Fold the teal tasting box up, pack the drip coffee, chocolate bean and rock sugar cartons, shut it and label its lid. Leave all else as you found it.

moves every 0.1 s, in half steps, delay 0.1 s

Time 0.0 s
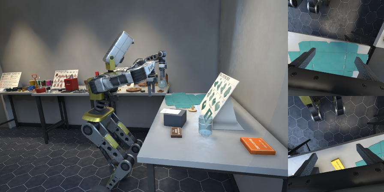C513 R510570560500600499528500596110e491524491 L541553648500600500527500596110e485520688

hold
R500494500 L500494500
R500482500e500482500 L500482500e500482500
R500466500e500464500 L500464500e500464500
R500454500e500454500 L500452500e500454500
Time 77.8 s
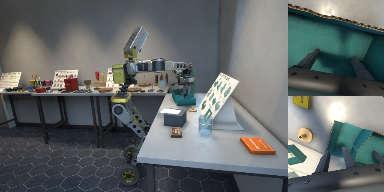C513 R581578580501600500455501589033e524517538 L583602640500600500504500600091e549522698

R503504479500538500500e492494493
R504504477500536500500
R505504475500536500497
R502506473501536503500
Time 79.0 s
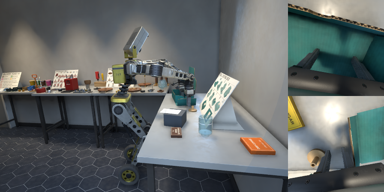C513 R580599565500600500504500600030e519524533 L583602640500600500504500600091e549522698

R512522531
R516512535
R518508532
R514508520
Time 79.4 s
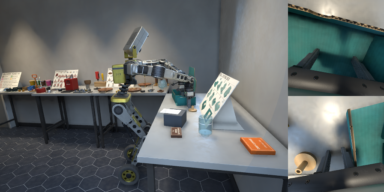C513 R583603572500600500504500600030e523527536 L583602640500600500504500600091e549522698

hold
hold
R502510508
R502510515
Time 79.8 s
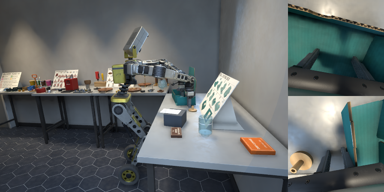C513 R584603574500600500504500600029e524528538 L583602640500600500504500600091e549522698

R502510520
R502510520
R503504518
R502498515
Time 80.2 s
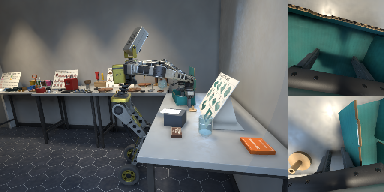C513 R584603575500600499504501600029e525528539 L583602640500600500504500600091e549522698

R502492513
R502484513507498500500
R502482515514498499500
R502482515519498500500
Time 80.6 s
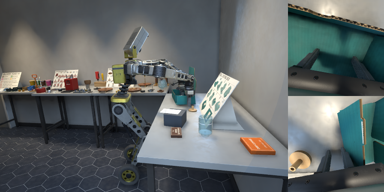C513 R584600576500600501504499600028e525527539 L583602640500600500504500600091e549522698

R503480518522498499500
R503478523524498498500e488496488
R502478527526500499500e488496488
R502480532529500499500
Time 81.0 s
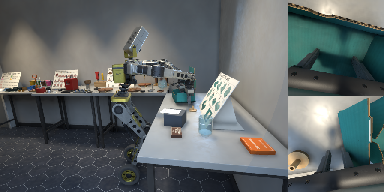C513 R584595578501599516504484599028e522526536 L583602640500600500504500600091e549522698

R503482537533498499500
R504482544535498500500
R504488547533498499500
R503486542533500499508
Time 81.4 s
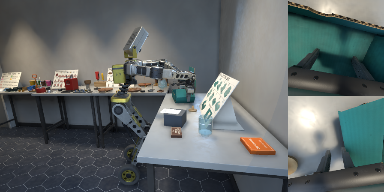C513 R584591585502592539504461592030e519528533 L583602640500600500504500600091e549522698

R504478521527500498500
R503470502520500498514
R503472502514500499500
R502484513509500501500
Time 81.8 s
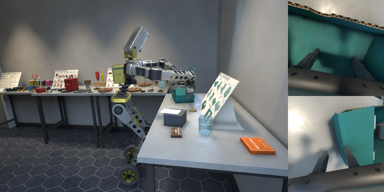C513 R584585589503584555503445584043e517530532 L583602640500600500504500600091e549522698

R504496528
R505504538502500501500
R504506544e518494513
R504506547e519494516 Le501508498
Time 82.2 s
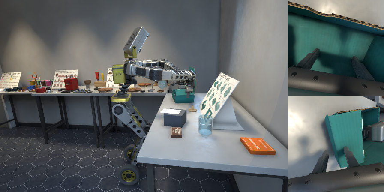C513 R584584595503582557503443582043e518531533 L583602640500600500504500600091e549522698

R504504547
R505504543497500501500
R503512525486500501500
R504520509476500502497
